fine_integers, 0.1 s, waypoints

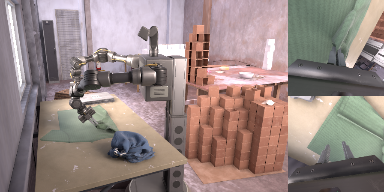R 628 -370 951, -4 0 -100, -92 38 3, 39. L 463 45 854, -58 -16 -80, -78 -20 60, 4. Base. Camera 331 1533 1467, -13 -95 -27, -99 14 0
62844,-37018,95077,17283,-25823,-296,3857,46299,4547,85373,20435,-15767,-5137,398,0,0,0

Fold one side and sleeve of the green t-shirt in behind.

62844,-37114,95088,17275,-25807,-351,3772,47024,4733,83649,20101,-15477,-5523,0,0,0,0
